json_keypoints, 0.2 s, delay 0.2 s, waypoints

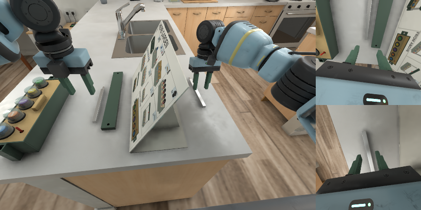R 613 -236 972, -23 1 -97, -4 100 2, 40. L 516 194 1070, 1 -1 -100, -10 -99 1, 52. Base. Head -6 47. Camera 179 -8 1342, 68 -7 -73, -10 -100 0
{"right": {"points": [641.3, -236.5, 1088.7, 614.4, -265.7, 971.5, 612.2, -205.7, 972.5]}, "left": {"points": [515.1, 194.7, 1190.4, 512.4, 157.8, 1070.8, 519.5, 229.2, 1070.1]}, "base": [0.0, 0.0, 0.000], "head": [-0.099, 0.821]}

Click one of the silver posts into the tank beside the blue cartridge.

{"right": {"points": [643.2, -236.7, 1077.7, 616.3, -265.7, 960.5, 614.2, -205.8, 961.5]}, "left": {"points": [514.5, 194.5, 1190.3, 512.5, 157.8, 1070.6, 519.5, 229.3, 1070.1]}, "base": [0.0, -0.3, 0.000]}
